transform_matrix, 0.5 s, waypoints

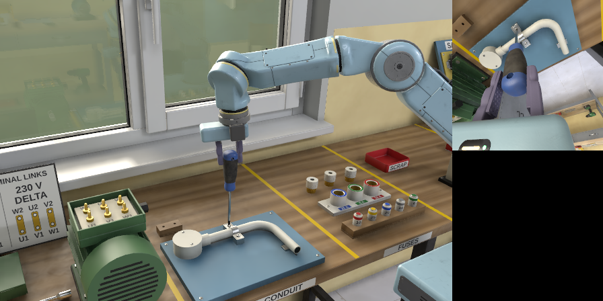R 460 476 220, -4 -7 -100, -35 -93 8, 32. Base. Camera -308 925 651, 79 -44 -42, -48 -88 1
matrix: 0.935 -0.352 -0.037 0.460 -0.354 -0.932 -0.071 0.476 -0.010 0.079 -0.997 0.220; gripper: 0.032
base: 0.000 0.000 0.000

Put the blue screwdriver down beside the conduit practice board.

matrix: 0.952 -0.306 0.028 0.455 -0.303 -0.950 -0.073 0.470 0.049 0.061 -0.997 0.234; gripper: 0.000
